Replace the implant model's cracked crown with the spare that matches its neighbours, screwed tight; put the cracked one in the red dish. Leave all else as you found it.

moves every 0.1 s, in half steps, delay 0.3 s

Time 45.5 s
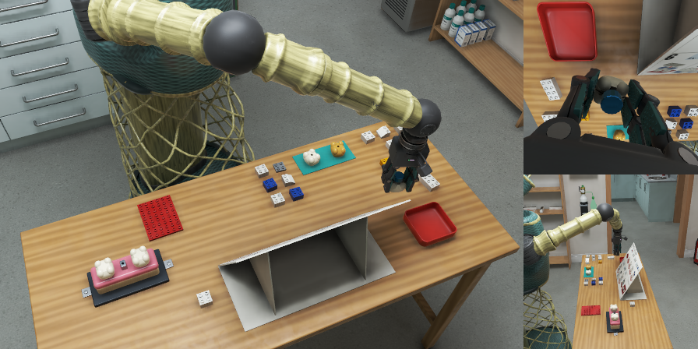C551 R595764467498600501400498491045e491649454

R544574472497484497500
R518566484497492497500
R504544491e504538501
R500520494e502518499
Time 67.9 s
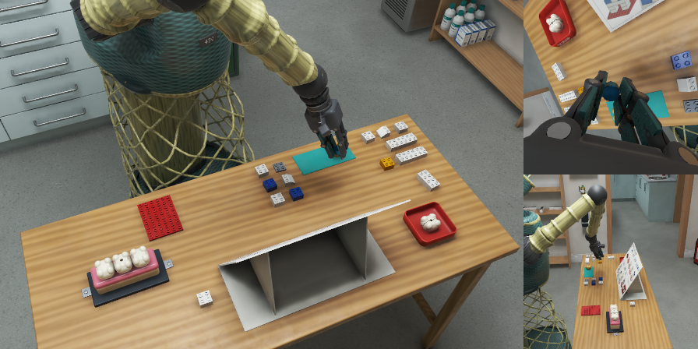C551 R551759492541591488413542527022e468615456

R393498434490494508500
R398498427489494510500
R401500424489494512500
R402500420488494514500
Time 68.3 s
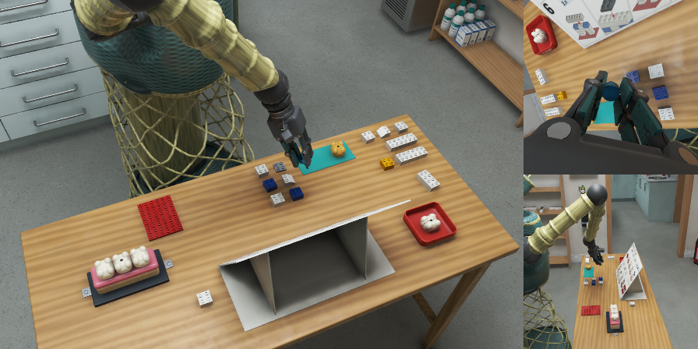C551 R524758480538591483411541519022e445609447

R402500420490494514500
R402500420492494515500
R402500422492494515500
R401500424492492515500
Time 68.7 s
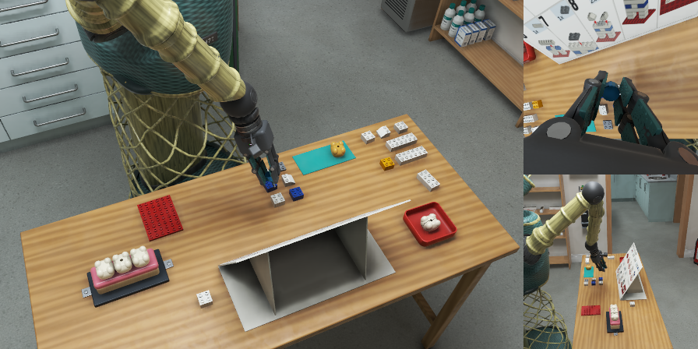C551 R505758466532592479407535512022e432605447

R401500424494492515500
R398500423496492516500
R397500425498490516500
R397498427501490515500e508462543
